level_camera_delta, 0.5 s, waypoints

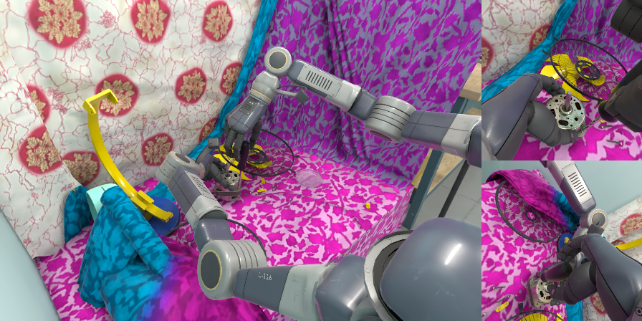R -1 490 716, -11 99 7, -68 -3 -74, 46, tips 15 16 124, 24 78 125, 6 78 126, -10 40 66, -21 39 59. L -53 614 754, 62 76 18, 28 0 -96, 68, tips 15 -6 125, 24 -88 126, 6 -89 126, -11 -43 56, -22 -42 51. Camera 675, -1 59 81, 100 2 0

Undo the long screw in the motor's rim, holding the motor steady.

R503500498494556504499t500500500i500500500m500500500r500499500l500500500 L500500500500500500485t504457491i499521498m500524496r500500500l501501501
